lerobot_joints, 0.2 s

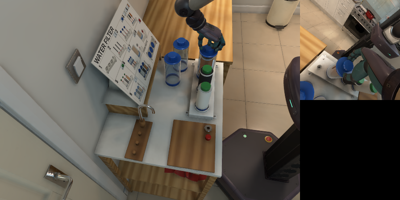R joints 35 46 24 86 153 -89 -7, 431 -192 220, 0 -1 -100, -100 -6 0, 51, tips 15 13 125, 24 79 126, 6 79 126, -10 42 57, -22 41 52. Torso joints 800. Base. Camera 484 546 868, 19 -54 -82, -98 -20 -9
{"j1.pos": 35.4, "j2.pos": 45.6, "j3.pos": 23.8, "j4.pos": 86.3, "j5.pos": 153.3, "j6.pos": -89.3, "j7.pos": -6.5, "grip.pos": 53, "thumb_x.pos": 15.4, "thumb_y.pos": 12.9, "thumb_z.pos": 124.5, "index_x.pos": 23.6, "index_y.pos": 78.8, "index_z.pos": 125.9, "middle_x.pos": 6.0, "middle_y.pos": 78.5, "middle_z.pos": 126.0, "ring_x.pos": -10.3, "ring_y.pos": 42.1, "ring_z.pos": 57.4, "little_x.pos": -21.7, "little_y.pos": 41.0, "little_z.pos": 52.0, "t1.pos": 799.7, "forward.pos": 0.0, "left.pos": 0.0, "turn_left.pos": 0.0}

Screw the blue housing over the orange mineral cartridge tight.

{"j1.pos": 34.3, "j2.pos": 43.7, "j3.pos": 25.4, "j4.pos": 90.4, "j5.pos": 145.7, "j6.pos": -86.5, "j7.pos": -14.8, "grip.pos": 58, "thumb_x.pos": 14.8, "thumb_y.pos": 11.3, "thumb_z.pos": 124.4, "index_x.pos": 23.8, "index_y.pos": 82.1, "index_z.pos": 125.9, "middle_x.pos": 6.0, "middle_y.pos": 81.8, "middle_z.pos": 125.5, "ring_x.pos": -10.3, "ring_y.pos": 41.3, "ring_z.pos": 62.8, "little_x.pos": -21.5, "little_y.pos": 40.4, "little_z.pos": 55.6, "t1.pos": 799.7, "forward.pos": 0.0, "left.pos": -0.2, "turn_left.pos": 0.0}
